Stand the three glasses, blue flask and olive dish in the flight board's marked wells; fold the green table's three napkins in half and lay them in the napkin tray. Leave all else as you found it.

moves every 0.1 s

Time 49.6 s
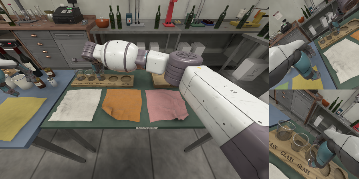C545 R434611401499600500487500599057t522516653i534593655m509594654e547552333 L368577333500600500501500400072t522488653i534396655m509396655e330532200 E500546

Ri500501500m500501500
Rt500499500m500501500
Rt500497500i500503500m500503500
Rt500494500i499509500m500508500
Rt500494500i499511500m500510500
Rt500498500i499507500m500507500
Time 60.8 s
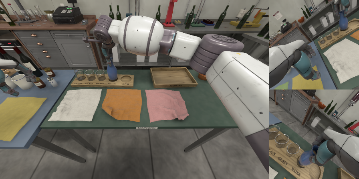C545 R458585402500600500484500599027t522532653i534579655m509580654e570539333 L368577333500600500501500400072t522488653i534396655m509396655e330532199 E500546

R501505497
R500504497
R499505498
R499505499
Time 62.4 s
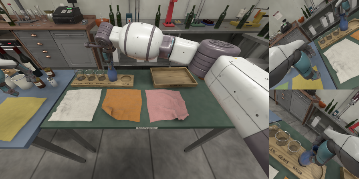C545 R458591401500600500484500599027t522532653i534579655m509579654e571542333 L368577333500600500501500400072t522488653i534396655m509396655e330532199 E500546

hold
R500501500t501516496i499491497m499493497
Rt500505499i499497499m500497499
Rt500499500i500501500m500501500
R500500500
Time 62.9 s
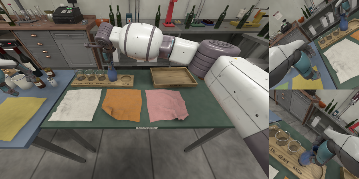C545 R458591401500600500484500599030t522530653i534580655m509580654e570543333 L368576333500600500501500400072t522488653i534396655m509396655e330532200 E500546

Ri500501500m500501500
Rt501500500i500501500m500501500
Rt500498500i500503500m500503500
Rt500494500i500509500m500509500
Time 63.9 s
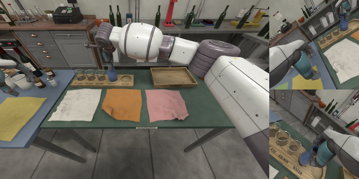C545 R458591401500600500484500599052t522522653i534594655m509594654e570543333 L368576333500600500501500400072t522488653i534396655m509396655e330532200 E500546

R500489500t500499500i500501500m500502500
R502479500t500495500i500505500m500505500
R513472500t500492500i500508500m500508500
R528475501500501500500t500490500i500511500m500510500e522486497
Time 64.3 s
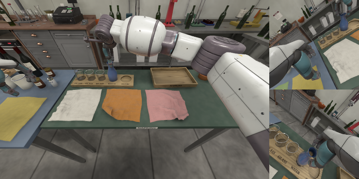C545 R461583401500600501484500599064t521516653i534600655m509600654e572540333 L368577333500600500501500400072t522488653i534396655m509396655e330532199 E500546

R544487503499503500500t500489500i500511500m500511500e536492493
R555500504499503500500t500489500i500511500m500511500e544500490
R559508504499503500500t500489500i500511500m500511500e549506487
R559508504500503500500t500489500i500511500m500511500e548506485
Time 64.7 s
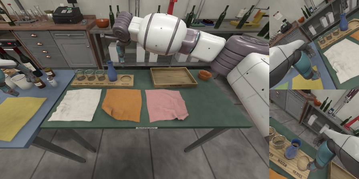C545 R480582403500600500488500599088t521504653i534613655m509613655e589539329 L368577333500600500501500400072t522488653i534396655m509396655e330532199 E500546

R558508503500504500500t500488500i500511500m500511500e546506483
R558507503500504500500t500489500i500509500m500511500e545504481
R558508503499504500500i500506500e543505480
R559508504499503500500e541505479
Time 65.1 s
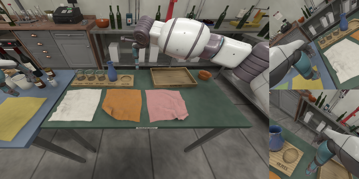C545 R504585404500600500493500600116t521490653i534626655m509626655e608541322 L368577333500600500501500400072t522488653i534396655m509396655e330532200 E500546

R558508503499503500500e539504478
R558507503500503500500e539503476
R558508503500504500500t500499500e536503476
R559508503500504500500e533503476
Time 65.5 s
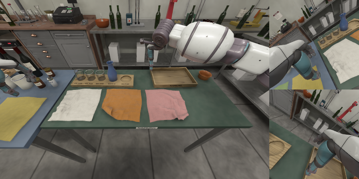C545 R531589406500600500499500600116t521489653i534626655m509627655e624542312 L368576333500600500501500400072t522488653i534396655m509396655e330532200 E500546

R559507504500504499500e532502475
R559507504500503499500e530502475
R558508504500503500500e529501474
R558507503500503500500
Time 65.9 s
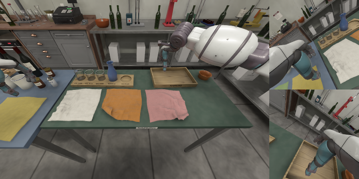C545 R555592408500600500503500600116t521489653i534626655m509627655e637543302 L368576333500600500501500400072t522488653i534396655m509396655e330532199 E500546

R558508503500504500500
R558508503500504500500
R558508503500504500500e521500476
R559507503500503500500e519499477
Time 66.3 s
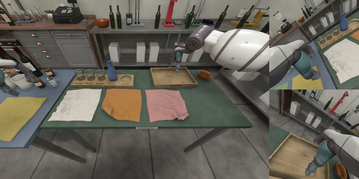C545 R579595409500600500508500600116t521489653i534626655m509627655e646544291 L368576333500600500501500400072t522488653i534396655m509396655e330532199 E500546

R559507504500503500500e518499477
R558508504500503500500e515500480
R559509503500504500500e514502480
R559507503500504500500e512500483
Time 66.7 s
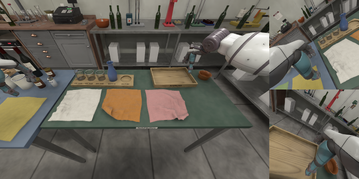C545 R603598411499600499513501599116t521489653i534626655m509627655e653545283 L368577333500600500501500400072t522488653i534396655m509396655e330532199 E500546

R558507503500504500500e511500483
R558507503500503499500e509500486
R558507504501503500500e508501487
R558509503500504500500e506502490
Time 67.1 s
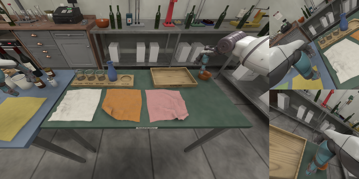C545 R627601412499600499517501598116t521489653i534626655m509627655e657545277 L368576333500600500501500400072t522488653i534396655m509396655e330532199 E500546

R555511503500504500500e504502493
R549514503500503499500
R534518502501502499500
R516519501
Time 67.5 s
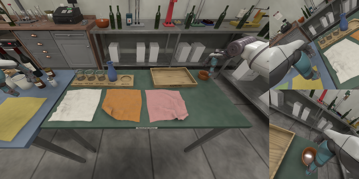C545 R644608413499600499521501598116t521489653i534626655m509627655e658547275 L368577333500600500501500400072t522488653i534396655m509396655e330532200 E500546

R504514500
hold
hold
hold
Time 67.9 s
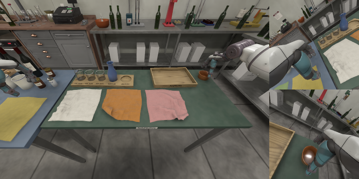C545 R645610413500600500521500598116t521489653i534626655m509627655e658548274 L368577333500600500501500400072t522488653i534396655m509396655e330532200 E500546

R500509499t500503501m500499500
R499518499t500506501i500498500m500495500
R499523500i500498500
R500519501t500503500i500499499m500495500
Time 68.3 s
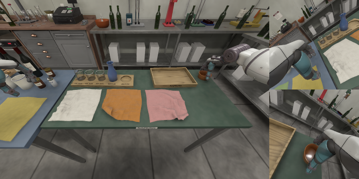C545 R644617413500600500521500598106t521494654i534619657m509622655e658550274 L368577333500600500501500400072t522488653i534396655m509396655e330532200 E500546

R500511500i500503498m500495500
R500504499i500504498m500495500
Rt500495499i500509498m500495500
Rm500495500
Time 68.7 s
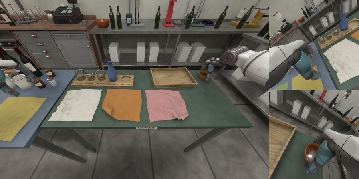C545 R644619413500600500521500598106t521492653i533621656m509616655e658551274 L368577333500600500501500400072t522488653i534396655m509396655e330532200 E500546

Rm500495500
Rm500495500
Ri500503499m500495500
Rm500495500
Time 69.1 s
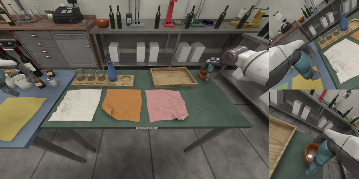C545 R644619413500600500521500598107t521490653i533625655m509610655e658551274 L368577333500600500501500400072t522488653i534396655m509396655e330532200 E500546

Rm500495500
Rm500495500
Rm500495500
Rm500495500
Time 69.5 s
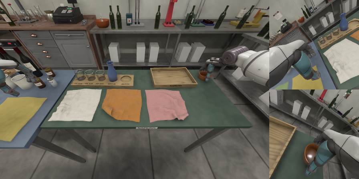C545 R644619413500600500521500598105t521490653i533625655m509605655e658551274 L368577333500600500501500400072t522488653i534396655m509396655e330532200 E500546

Rm500495500
Rm500495500
Rt500504501i500501500m500499500
Rt500513503i500497501m500496499
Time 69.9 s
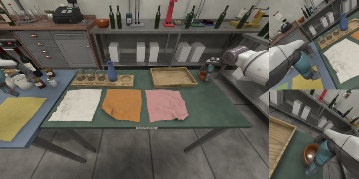C545 R644619413500600500521500598103t521491653i533626655m509602655e658551274 L368577333500600500501500400072t522488653i534396655m509396655e330532200 E500546

Rt500521504i500493502m500493498
Rt500522503i500491502m500489497
Rt499518502m500487497
Rt499514502m500485498
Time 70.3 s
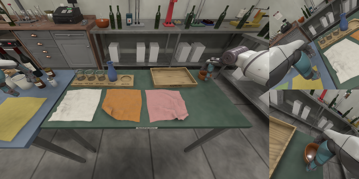C545 R644619413500600500521500598091t523500655i533616657m509605655e658551274 L368577333500600500501500400072t522488653i534396655m509396655e330532200 E500546

Rt498515502i500498501m499482497
Rt498519502i500496501m499481496
Rt498521502m500481496
hold
Rm500480496
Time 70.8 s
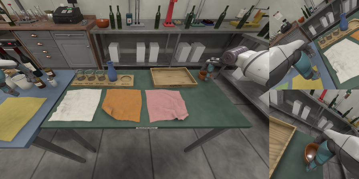C545 R644619413500600500521500598089t522500655i533612658m509605655e658551274 L368577333500600500501500400072t522488653i534396655m509396655e330532200 E500546

Rt498521502i499498500
hold
hold
R500490500
R498479500e502490499
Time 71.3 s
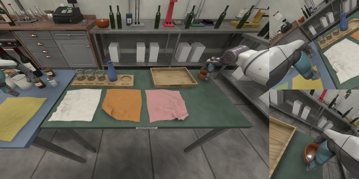C545 R644616413500600500521500598088t523500655i532611658m508605655e658551274 L368577333500600500501500400072t522488653i534396655m509396655e330532199 E500546

R489466500t497520501i501501500m500479496e502486500
R476463498499499500500
R460472498500498500500
R448488497500497500500t497518502
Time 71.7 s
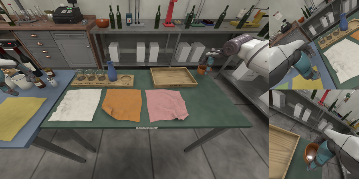C545 R633604412500600500519500598087t522501655i533612658m508605655e658546275 L368576333500600500501500400072t522488653i534396655m509396655e330532200 E500546

R442499496499497500500e494500510
R441500497499497500500e493499511
R441500497500497500500e491501514
R441500496500497500500e490502515
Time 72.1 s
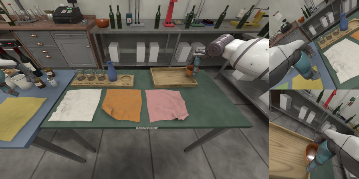C545 R609604411500600500515500599089t521499655i533612658m508605655e655546279 L368577333500600500501500400072t522488653i534396655m509396655e330532200 E500546

R442499496500497501500e488501518
R442500496499496501500e487502519
R442500496e486503519
R441500496499497500500e483503522
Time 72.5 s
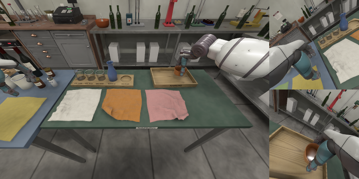C545 R585604409500600500511500599089t521499655i533612658m508605655e650547286 L368576333500600500501500400072t522488653i534396655m509396655e330532199 E500546

R441499497500497500500e482502522
R442500497500496500500e480504523
R442500496500497500500e478504524
R442501496500497500500e476503525
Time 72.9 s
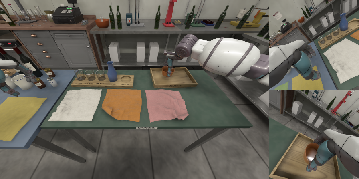C545 R561604407500600500507500600089t521499655i533612658m508605655e642549296 L368577333500600500501500400072t522488653i534396655m509396655e330532200 E500546

R441500496500497500500t497519501m501480496e474502526
R441500496500497500500e472502526
R442500496499497500500e470502526
R442499496500497500500e469502525
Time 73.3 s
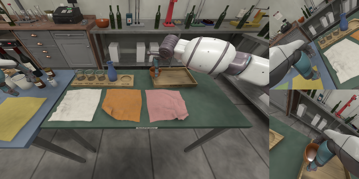C545 R537604405500600499503501600088t520501655i533612658m510605655e630549307 L368576333500600500501500400072t522488653i534396655m509396655e330532200 E500546

R442499496500497500500e468503524
R441499496500497500500e464502525
R442499497500497500500e464502523
R442500497500496500500e462502522
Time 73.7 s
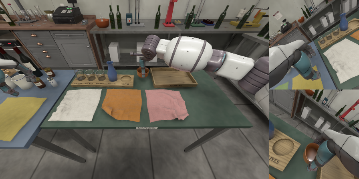C545 R513604404500600500498500600087t520501655i533612658m510605655e616550317 L368576333500600500501500400072t522488653i534396655m509396655e330532200 E500546

R442500496e461502521
R442500496500497501500e459501520
R445503496501497500500t499518502i499499500m499479496e459502518
R451507497501497500500e463504514
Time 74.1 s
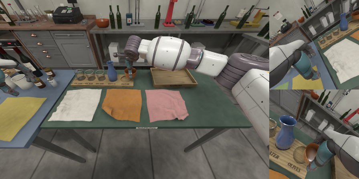C545 R490605402500600500494500600088t520500655i533611658m510605655e599551325 L368576333500600500501500400072t522488653i534396655m509396655e330532200 E500546

R467515497
R484517499
R497513500
hold
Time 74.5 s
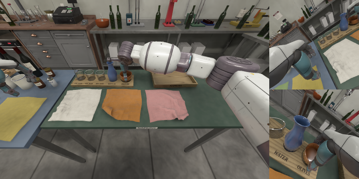C545 R483611402500600500493500600088t520500655i532611658m509605655e591555327 L368577333500600500501500400072t522488653i534396655m509396655e330532199 E500546

hold
R499499499t500518502
hold
hold
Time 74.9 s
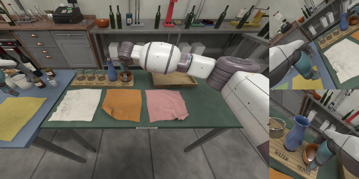C545 R483610401500600500493500600088t521500655i532611658m509605655e592555327 L368577333500600500501500400072t522488653i534396655m509396655e330532200 E500546

R501501500
R500503500
R499505500
R499505500
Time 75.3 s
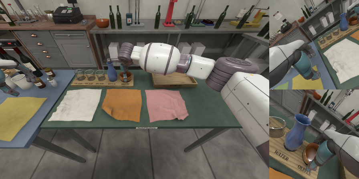C545 R483612401500600500493500600088t521500655i532611658m509605655e591556327 L368577333500600500501500400072t522488653i534396655m509396655e330532200 E500546

R499506501
R500506501
R500506500
R500505500
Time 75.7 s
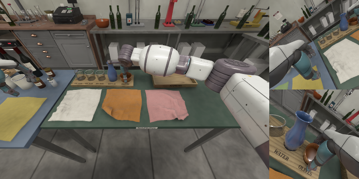C545 R483614402500600500493500600088t521500655i532611658m509605655e591557327 L368577333500600500501500400072t522488653i534396655m509396655e330532199 E500546

R500506499
R500506499
R500506500
R500506500e501499500
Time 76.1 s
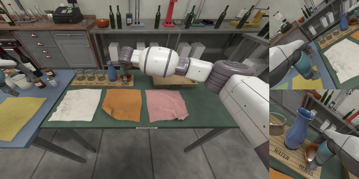C545 R483616402500600500493500600088t521500655i532611658m509605655e591558327 L368577333500600500501500400072t522488653i534396655m509396655e330532200 E500546

R500507500
R500500500
hold
Rm499480497
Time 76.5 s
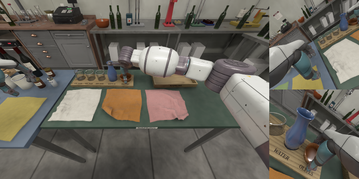C545 R483616402500600500493500600088t521499655i532611658m509605655e591557327 L368576333500600500501500400072t522488653i534396655m509396655e330532199 E500546

hold
hold
hold
Rt500512501m500486498
Rt500504501m500496500
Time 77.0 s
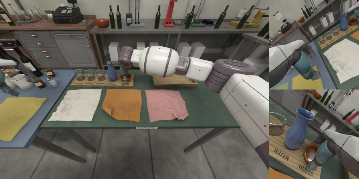C545 R483616402500600500493500600088t521500655i532611658m509605655e591557327 L368576333500600500501500400072t522488653i534396655m509396655e330532200 E500546

Rt500499500m500501500
Ri500501500
Rt499501500i500502500m500501500
Rt499500500i500502500
Rt500498500i500502500m500503500
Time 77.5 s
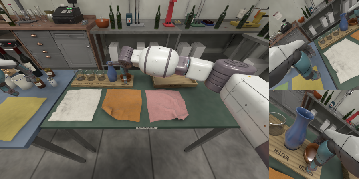C545 R483616402500600500493500600093t521497655i533614658m509607655e591557327 L368576333500600500501500400072t522488653i534396655m509396655e330532200 E500546

Rt500494498i500507498m500509499
Rt500491498i501511498m500516499
Rt500492498i501515496m500515499
Ri501511497m500511500
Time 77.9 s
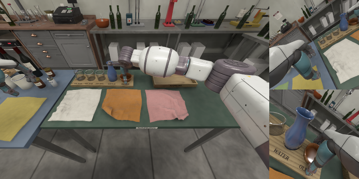C545 R483616402500600500493500600114t521488652i533624656m509622655e591557327 L368576333500600500501500400072t522488653i534396655m509396655e330532199 E500546

Rm500508500
Ri500502500
hold
hold
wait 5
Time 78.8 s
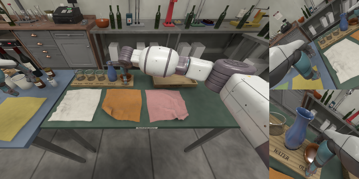C545 R483616402500600500493500600119t521487652i534629654m509630655e591557327 L368576333500600500501500400072t522488653i534396655m509396655e330532200 E500546

R500493500
R500484500
R500475500
R501472500
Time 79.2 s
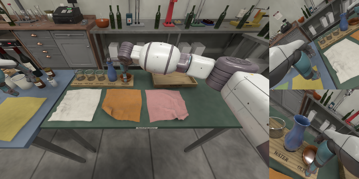C545 R483609402500600500493500600119t521487652i534629654m509630655e591555327 L368576333500600500501500400072t522488653i534396655m509396655e330532200 E500546

R500475500
R500482500
R500492500
hold
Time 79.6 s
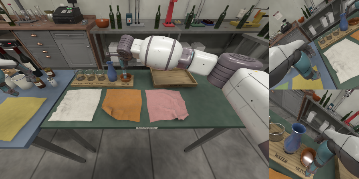C545 R483603402500600500493500600119t521487652i534629654m509630655e591552327 L368576333500600500501500400072t522488653i534396655m509396655e330532200 E500546

R500500500
hold
L501500501t500502500i500498500m500499500
L503502508499500500500t500505500i500495500m500495500
L506504518498500500500t500508500i500491500m500492500
L511506531497499500500t500510500i500490500m500490500
